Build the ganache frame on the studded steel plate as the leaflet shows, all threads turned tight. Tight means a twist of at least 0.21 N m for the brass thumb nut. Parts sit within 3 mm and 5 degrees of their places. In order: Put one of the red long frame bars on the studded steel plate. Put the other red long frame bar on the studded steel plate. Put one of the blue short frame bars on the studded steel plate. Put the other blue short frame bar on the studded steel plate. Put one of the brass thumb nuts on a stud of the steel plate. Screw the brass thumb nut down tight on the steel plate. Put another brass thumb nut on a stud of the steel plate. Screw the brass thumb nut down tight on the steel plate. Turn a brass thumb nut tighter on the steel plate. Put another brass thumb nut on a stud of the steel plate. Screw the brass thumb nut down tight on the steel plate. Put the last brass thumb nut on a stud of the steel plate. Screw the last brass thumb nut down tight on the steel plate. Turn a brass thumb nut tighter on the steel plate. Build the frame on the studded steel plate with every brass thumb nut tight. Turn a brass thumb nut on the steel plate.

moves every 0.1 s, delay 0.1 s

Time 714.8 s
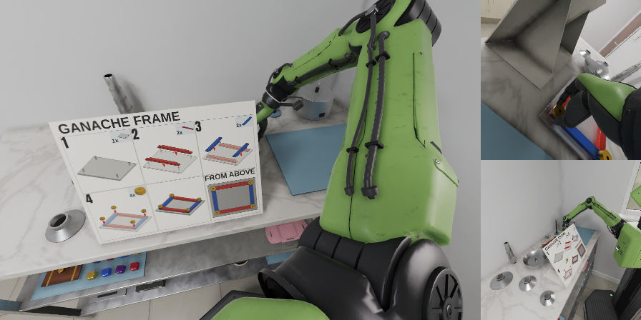C549 R511615375500600500406500466011t512528625i518564626m507544571r490542564e558524335 E462548

Rt502497500i498504500
Rt501495500i499506500
Rt498496500i501504500
Rt492499500i507501500
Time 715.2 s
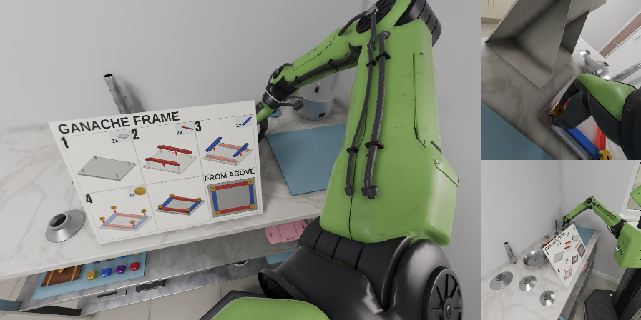C549 R511615375500600500406500466016t515526625i515568626m507544571r490542564e558524335 E462548

Rt486504500i513497500
Rt484508500i515493500
Rt490509499i510492499
Rt499510499i502491499
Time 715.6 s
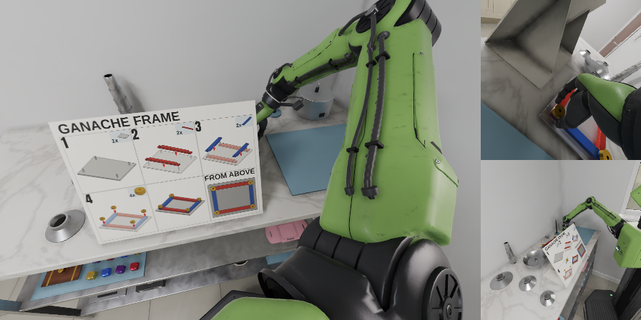C549 R511615375500600500406500466015t502526625i527568626m507544571r490542564e558524335 E462548

Rt507512499i495488497
Rt510512499i493487497
Rt511508500i495492498
Rt511507500i495493498
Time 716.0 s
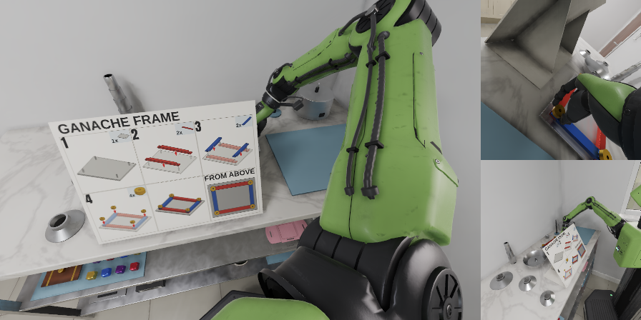C549 R511615375500600500406500466002t500535625i529559625m507544571r490542564e558524335 E462548

Rt511507499i494493497
Rt512508498i494493497
Rt512509497i493492496
Rt512510496i493492496
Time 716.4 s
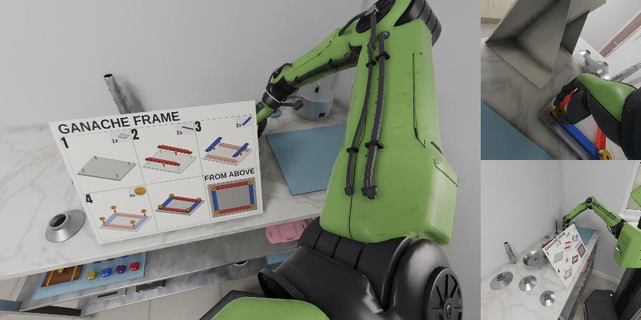C549 R511615375500600500406500466007t504531625i526561626m507544571r490542564e558524335 E462548

Rt512511496i494490496
Rt511512497i495489497
Rt509513497
Rt503499500i497502500
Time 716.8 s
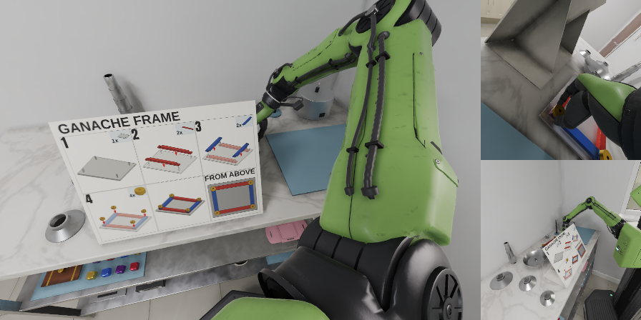C549 R511615375500600500406500466011t512528625i517565625m507544571r490542564e558524335 E462548

Rt501495500i499505500
Rt500495500i501505500
Rt495497500i506503500
R499501500t488501500i511499500
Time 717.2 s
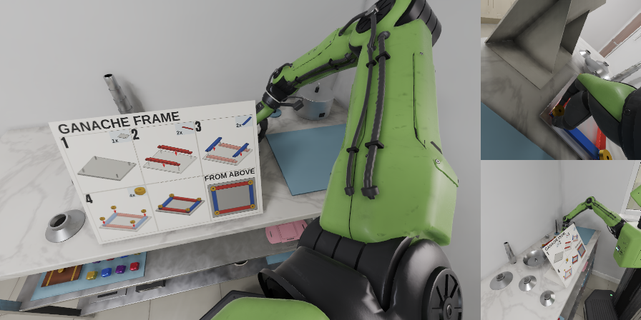C549 R511615375500600500406500466017t515525625i515569626m507544571r490542564e558524335 E462548

Rt484506500i515495500
R500500500t486508500i512493500
Rt495510499i505491499
Rt504512499i497489498
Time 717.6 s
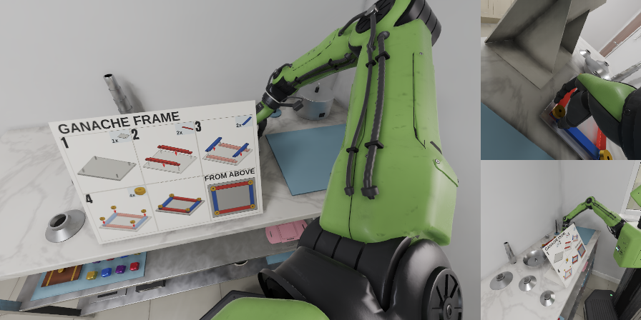C549 R511615375500600500406500466013t499527625i530566626m507544571r490542564e558524335 E462548

Rt510514499i493487497
Rt512508500i494491498
hold
Rt512507499i495493497
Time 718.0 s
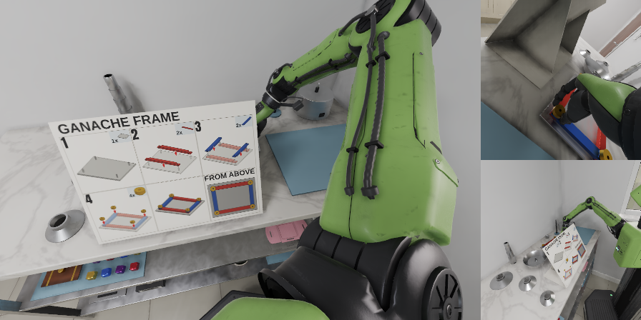C549 R511615375500600500406500466003t500534625i529559625m507544571r490542564e558524335 E462548

Rt511508498i494493496
Rt512509497i493493496
Rt512510497i493492497
Rt512511497i494491497
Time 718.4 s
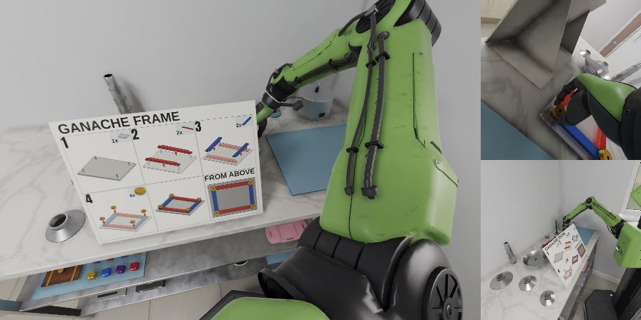C549 R511615375500600500406500466008t505530625i524562625m507544571r490542564e558524335 E462548

Rt511512497i495490497
Rt509513496
Rt503500499i496502500
Rt501497499i498504500
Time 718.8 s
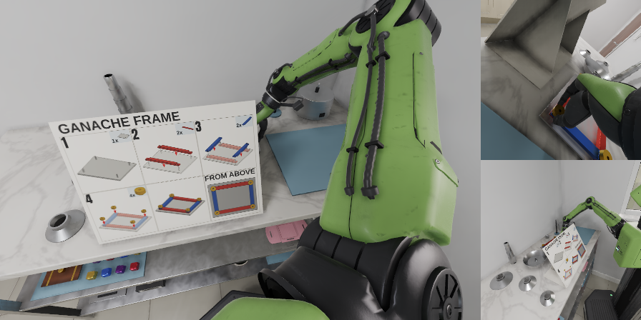C549 R511615375500600500406500466012t514528625i517565626m507544571r490542564e558524335 E462548

Rt501495500i499505500
Rt498496500i503504500
Rt491499500i509501500
Rt485504500i514496500
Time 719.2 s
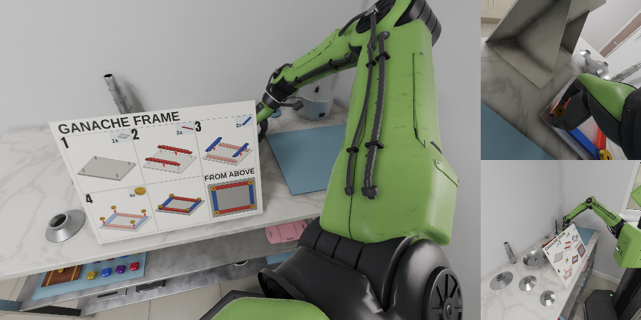C549 R511615375500600500406500466018t515524625i515570626m507544571r490542564e558524335 E462548

Rt484508500i514493500
Rt491509500i508492500
Rt501511500i500490499
Rt509513499i494488497
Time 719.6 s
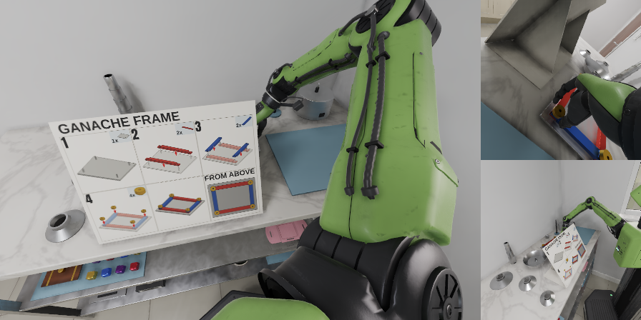C549 R511615375500600500406500466010t497529625i531564626m507544571r490542564e558524335 E462548

Rt510513499i493487497
Rt511508499i495492497
Rt511507499i495492497
Rt512507499i494493497
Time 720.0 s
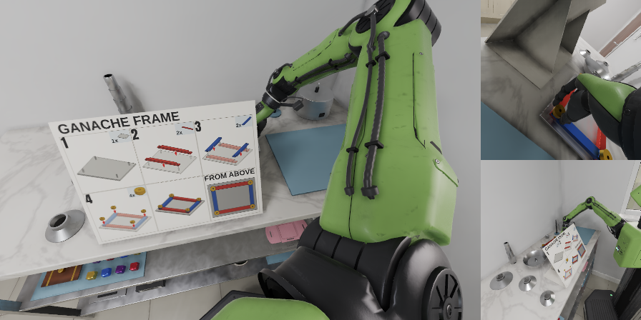C549 R511615375500600500406500466003t500534625i528559626m507544571r490542564e558524335 E462548

Rt513508498i494493496
Rt513509497i494492496
Rt513510497i494491496
Rt512512497i494490497
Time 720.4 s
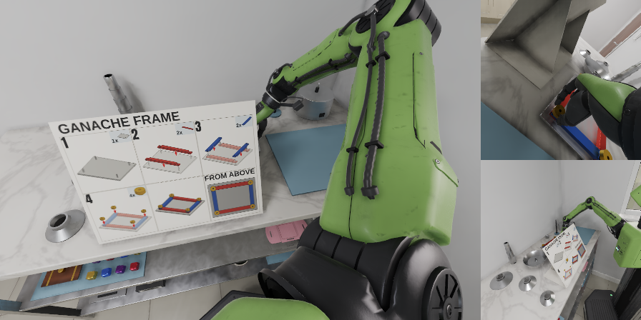C549 R511615375500600500406500466009t506530625i524563625m507544571r490542564e558524335 E462548

Ri495489497
Rt508513496i497489497
Rt501498499i497503500
Rt500495499i499505500
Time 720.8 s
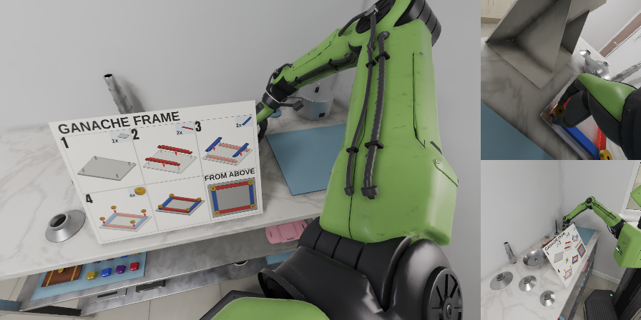C549 R511615375500600500406500466012t516528625i516565626m507544571r490542564e558524335 E462548

Rt498495500i501505500
Rt492498500i506503500
Rt486502500i512498500
Rt484507500i515494500
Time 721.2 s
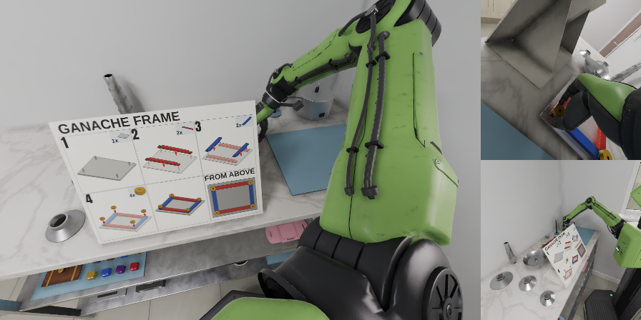C549 R511615375500600500406500466019t514524625i517570626m507544571r490542564e558524335 E462548

Rt488508500i511492500
Rt497510500i503491499
Rt506512500i496488498
Rt510514499i493487497
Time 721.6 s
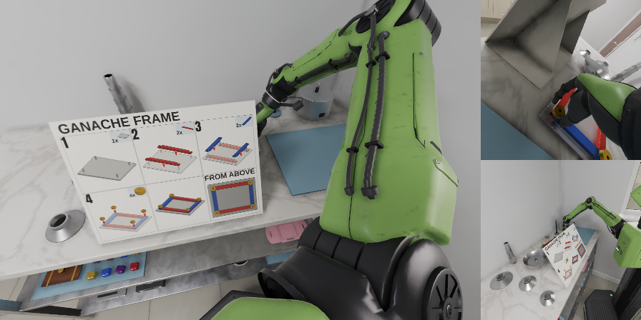C549 R511615375500600500406500466008t498531625i532563626m507544571r490542564e558524335 E462548

Rt511508500i494492498
Rt511507499
Rt512507499i495493497
Rt512508498i495492496
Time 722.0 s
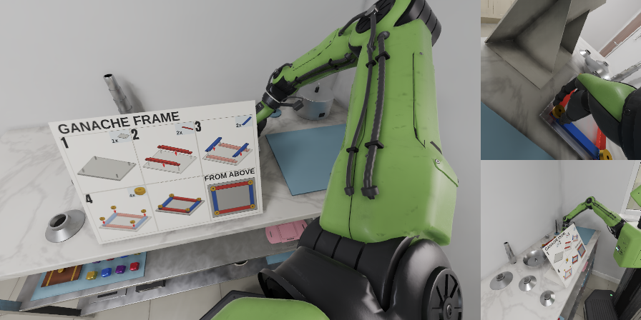C549 R511615375500600500406500466004t501533625i527560626m507544571r490542564e558524335 E462548

Rt512509497i494492496
Rt512510497i493492496
Rt513511497i494491497
Rt512512497i495490497
